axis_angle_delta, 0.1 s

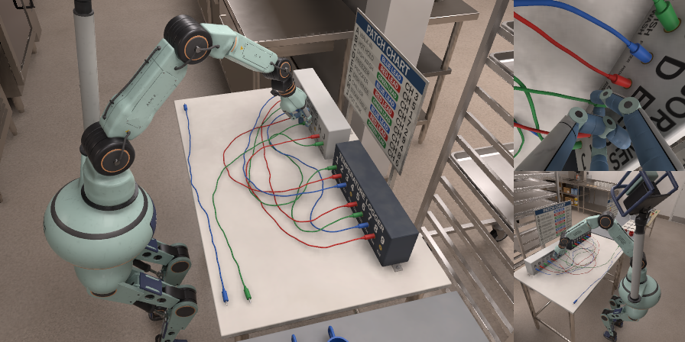R 607 177 57, 43 0 -91, 90 -1 43, 21, tips 0 28 100, 6 -9 144, -14 8 150. Base. Camera 132 -1050 1037, 18 71 -68, 97 -24 0

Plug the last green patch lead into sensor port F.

position: 0.3 -0.1 0.0; rotation: -0.12 -0.90 0.43 0.2; gripper: 2.8; thumb: 0.0 0.0 0.2; index: 1.0 0.5 0.3; middle: -0.7 0.5 -0.1
